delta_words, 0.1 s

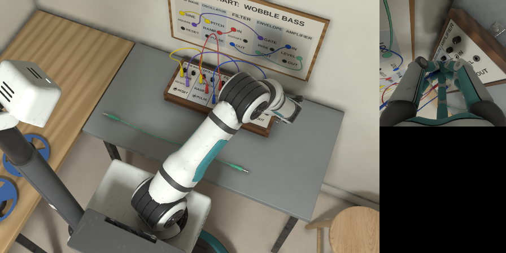R 233 1421 898, -19 71 67, -75 34 -57, 5, tips 0 -16 145, 7 -6 140, 5 6 140, -6 5 140, -17 -1 145. Base. Camera 2347, -3 88 48, 100 3 0

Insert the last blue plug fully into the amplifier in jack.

R down 6 near 1 tipnear 1 cw 1 close 5t499514491i490507491m492491492r508493493l524489487 B500500500
